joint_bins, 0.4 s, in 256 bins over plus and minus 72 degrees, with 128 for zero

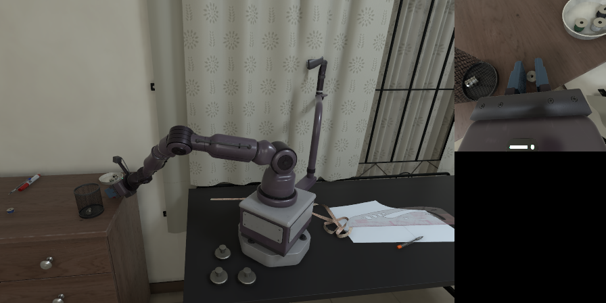R joints -49 74 -41 80 -20 -29 -123, 586 250 97, 80 34 -50, 39 -92 0, 19. Camera -315 661 607, 58 -73 -36, -78 -62 1

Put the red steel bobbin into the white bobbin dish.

129 124 129 129 124 129 129 33
